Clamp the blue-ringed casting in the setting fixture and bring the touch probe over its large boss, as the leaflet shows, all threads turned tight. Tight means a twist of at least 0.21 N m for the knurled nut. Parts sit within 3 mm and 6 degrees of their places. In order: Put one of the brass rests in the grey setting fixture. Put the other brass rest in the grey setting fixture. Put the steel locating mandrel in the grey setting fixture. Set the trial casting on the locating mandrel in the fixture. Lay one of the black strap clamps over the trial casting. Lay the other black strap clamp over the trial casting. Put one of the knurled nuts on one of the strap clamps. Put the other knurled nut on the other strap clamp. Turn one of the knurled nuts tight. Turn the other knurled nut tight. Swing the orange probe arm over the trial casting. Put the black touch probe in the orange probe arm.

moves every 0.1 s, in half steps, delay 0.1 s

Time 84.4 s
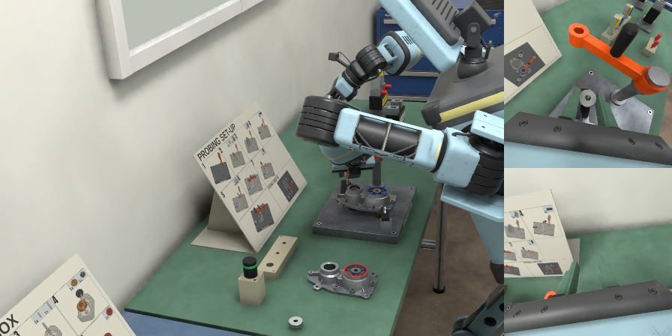C524 R531667725427567517523500597033e638631754 L545698672496569573600499506029e521620573

L499512498
L500512500
L502516499
L500508500
hold
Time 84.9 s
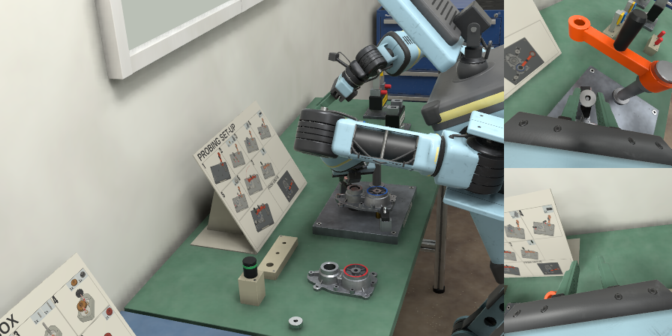C524 R531667725427567517523500597033e638631754 L545701672496569573600499506029e519627572

hold
L500502500500500500513
hold
L500500500
hold
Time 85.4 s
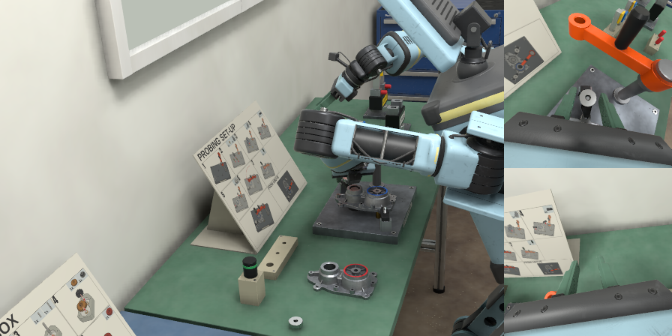C524 R531667724427567517523500597033e638631754 L545702672496569573600499506042e519627572

L501490497
L501476491
L494464481500498500500
L485456469500494500500e503458464
L471462451500486500500e502464447
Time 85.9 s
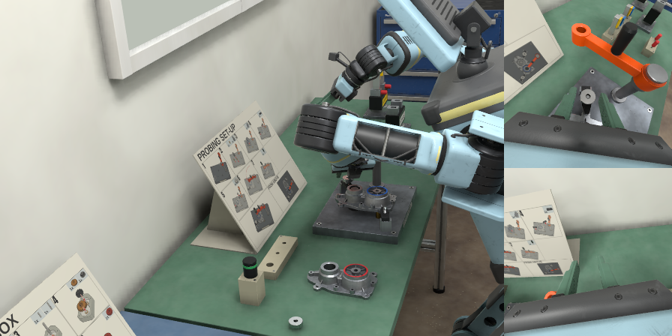C524 R531667725427567517523500597033e638631754 L544696669495569573600499507042e519623569

L452476435500476500500e498480432
L438490424497470499500e495496420
L432494418497468499500e498504416
L431498416500468500510e503506417
L431502416500468500500
